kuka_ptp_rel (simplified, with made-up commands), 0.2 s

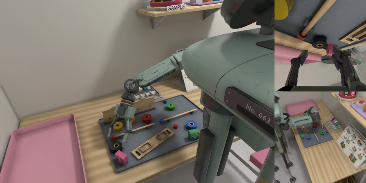R joints 27 109 -104 118 -32 47 105, 475 333 69, -51 49 -71, -70 -72 0, 74. Torso joints 619. Base. Camera -148 392 668, 83 -23 -51, -30 -95 -7

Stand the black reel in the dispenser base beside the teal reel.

PTP_REL {A1 -0.81, A2 -0.46, A3 -0.98, A4 0.02, A5 -0.60, A6 -1.02, A7 0.05}
